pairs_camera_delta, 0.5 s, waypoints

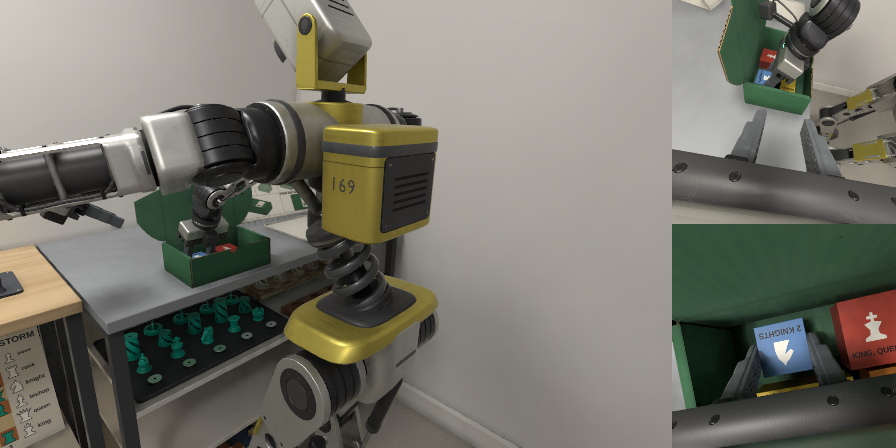R -366 90 1017, -33 78 54, 69 -19 70, 49. L -469 -10 803, 55 39 74, 73 22 -65, 40. Base. Camera 1217, 3 -96 -29

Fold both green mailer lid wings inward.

R: position x=+0 y=-11 z=-3 rotation rx=-0.1 ry=+0.0 rz=-0.1 grip=+12 | L: position x=+0 y=+0 z=+0 rotation rx=+0.0 ry=-0.1 rz=+0.0 grip=-40 | base forward=+0 left=+0 turn_left=+0.0
